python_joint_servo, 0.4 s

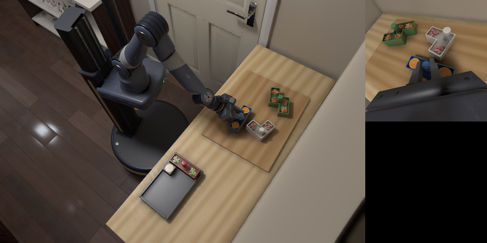R joints 12 41 97 -86 -23 -118, 627 -28 73, 70 25 -67, 35 -94 1, 21. Torso joints 504. Base. Camera 713 -660 1175, -26 41 -88, 92 38 -9
arm.servo_j([0.205, 0.719, 1.693, -1.493, -0.404, -2.060])
arm.gripper.move(0.021)
torso.move(0.504)
base.move(0.000, 0.000, 0.000)

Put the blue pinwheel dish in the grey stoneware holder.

arm.servo_j([0.251, 0.628, 1.696, -1.687, -0.433, -1.874])
arm.gripper.move(0.000)
